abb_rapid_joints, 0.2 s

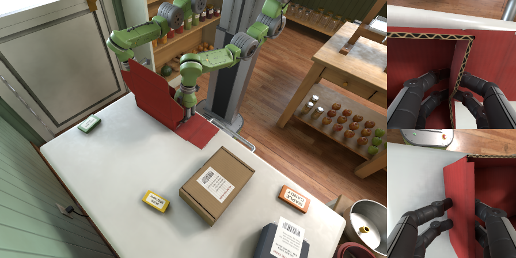R joints 1 6 65 25 67 -126 -41, 555 -114 922, -8 38 -92, 6 92 38, 3, tips 18 -4 142, 18 15 145, -18 16 144, -18 -5 140. L joints -12 -10 71 42 34 -112 -42, 564 108 914, 21 1 -98, 0 100 1, 0, tips 18 5 145, 18 -7 146, -18 -5 144, -18 6 144. Torso joints 756. Base. Camera 1011 469 1623, -49 -32 -81, -61 79 5
T_ROB_R: MoveAbsJ [1.4,6.3,65.3,24.7,67.4,-126.1,-40.7], vmax, fine, tool0;
T_ROB_R: g_MoveTo 2.6;
T_ROB_R: Set_thumb [18.5,-4.0,142.3];
T_ROB_R: Set_index [18.4,14.6,144.9];
T_ROB_R: Set_middle [-18.4,15.7,143.6];
T_ROB_R: Set_ring [-18.4,-4.7,140.2];
T_ROB_L: MoveAbsJ [-11.8,-9.6,70.7,42.0,33.6,-111.7,-42.3], vmax, fine, tool0;
T_ROB_L: g_MoveTo 0.0;
T_ROB_L: Set_thumb [18.2,4.9,145.3];
T_ROB_L: Set_index [18.4,-7.0,145.6];
T_ROB_L: Set_middle [-18.4,-5.4,143.7];
T_ROB_L: Set_ring [-18.4,6.5,144.2];
Set_torso [755.5];
Set_base [0.0,0.0,0.0];

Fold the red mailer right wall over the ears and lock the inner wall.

T_ROB_R: MoveAbsJ [1.5,8.2,63.1,22.9,68.2,-125.8,-41.0], vmax, fine, tool0;
T_ROB_R: g_MoveTo 0.0;
T_ROB_R: Set_thumb [18.5,18.9,126.3];
T_ROB_R: Set_index [18.4,-24.5,116.9];
T_ROB_R: Set_middle [-18.4,-23.4,118.5];
T_ROB_R: Set_ring [-18.4,30.3,116.2];
T_ROB_L: MoveAbsJ [-11.8,-8.9,70.1,41.2,33.9,-111.7,-42.5], vmax, fine, tool0;
T_ROB_L: Set_thumb [18.8,-26.2,122.8];
T_ROB_L: Set_index [18.4,36.7,109.9];
T_ROB_L: Set_middle [-18.4,35.3,111.2];
T_ROB_L: Set_ring [-18.4,-37.0,110.7];
Set_base [0.3,0.1,0.0];
